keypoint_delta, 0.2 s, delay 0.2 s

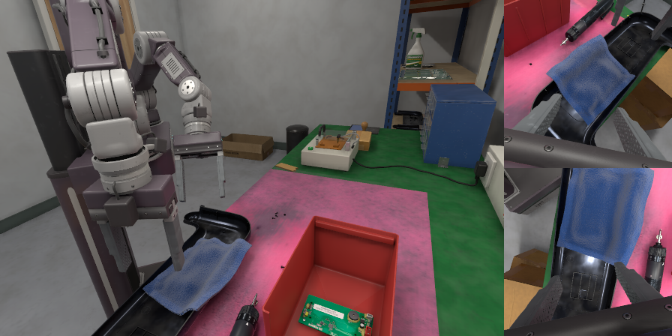R -184 305 340, 0 100 0, 100 0 -4, 80. L -135 302 548, 6 80 -60, -100 1 -9, 80. Camera 1189, -3 40 91, 100 6 0

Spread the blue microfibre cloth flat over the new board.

R510475478503501500494501500 L507475515504499502495500501
